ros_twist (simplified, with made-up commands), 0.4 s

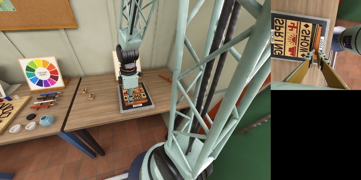R 446 -11 81, 0 0 -100, -96 29 0, 11. Base. Head -29 43. Camera 52 169 584, 64 -36 -68, -49 -87 0

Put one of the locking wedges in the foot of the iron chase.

twist: {linear: {x: 0.005, y: -0.003, z: -0.032}, angular: {x: 0.00, y: 0.01, z: 0.04}}
gripper: {position: 0.000}
cmd_vel: {linear: {x: 0.000, y: 0.000}, angular: {z: 0.000}}
head: {pan: 0.00, tilt: 0.00}
